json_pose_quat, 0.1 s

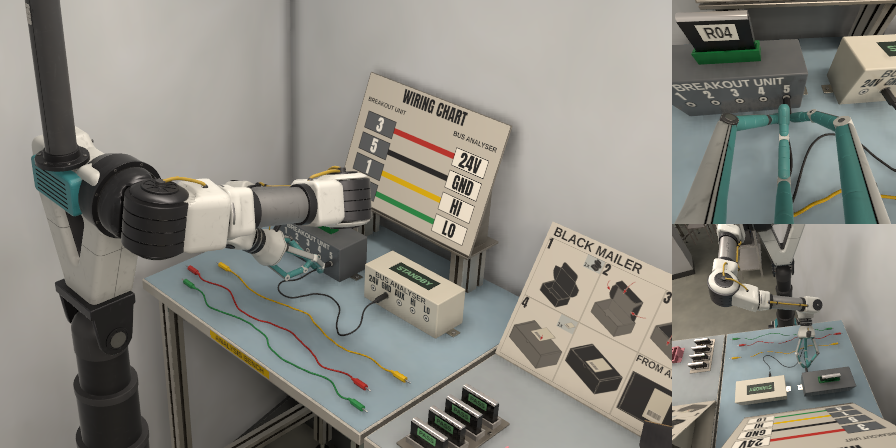R 586 52 892, 78 -6 -62, -38 -84 -39, 13, tips 0 -1 195, 7 12 197, 20 -11 176. Camera -711 -1419 2122, 59 64 -49, 74 -67 1
{"arm": {"position": [0.586, 0.052, 0.892], "rotation": [0.094, -0.860, 0.267, -0.426], "gripper": 0.013, "thumb": [0.000, -0.001, 0.195], "index": [0.007, 0.012, 0.197], "middle": [0.020, -0.011, 0.176]}}

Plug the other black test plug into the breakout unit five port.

{"arm": {"position": [0.602, 0.050, 0.894], "rotation": [0.094, -0.857, 0.268, -0.429], "gripper": 0.000, "thumb": [0.000, -0.003, 0.196], "index": [0.005, 0.001, 0.195], "middle": [0.019, -0.011, 0.177]}}
